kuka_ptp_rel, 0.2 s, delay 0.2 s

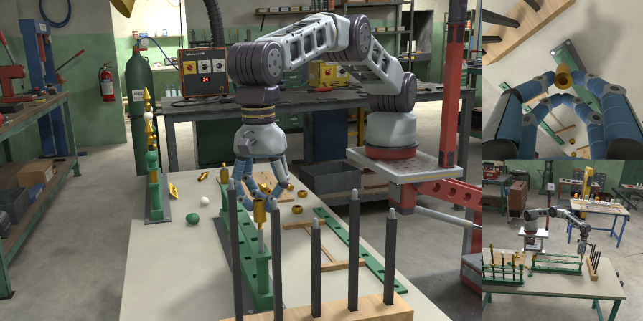R joints -43 60 40 1 79 73, 840 525 217, -1 1 -100, 86 -51 -1, 17, tips 18 -15 147, 18 18 146, -18 4 146, -18 -7 146. Torso joints 406. Base. Camera 1012 1269 505, -17 -95 -26, -98 19 -5

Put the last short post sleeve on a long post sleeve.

PTP_REL {A1 0.00, A2 0.11, A3 0.48, A4 0.00, A5 -0.59, A6 0.00}
GRIP(2.5)
